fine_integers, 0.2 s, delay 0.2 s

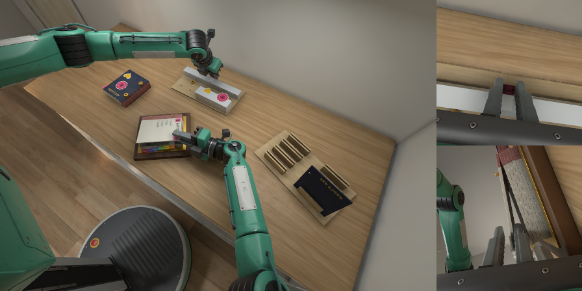R 497 32 70, -35 93 -9, -12 -14 -98, 14. L 808 169 48, 42 8 -91, 20 -98 0, 18. Base. Camera 344 -337 659, 33 36 -87, 70 -71 -3
49705,3250,6969,-16638,-1716,3927,1441,80779,16924,4784,-30139,-3011,-6708,1763,0,0,0

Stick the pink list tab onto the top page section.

49494,2471,6974,-16617,-1720,3907,1437,80685,16941,5750,-30140,-3017,-6700,1600,0,11,5
